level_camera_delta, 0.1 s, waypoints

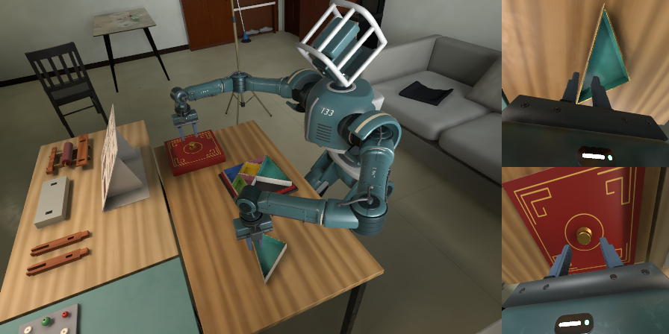R -351 748 1177, 0 100 -1, -93 0 -37, 52. L -48 786 573, 0 100 1, 96 -1 27, 24. Base. Camera 858, -5 63 77, 100 8 0

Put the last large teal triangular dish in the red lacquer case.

R500500500500500501500 L501520503500501500500 B500500500
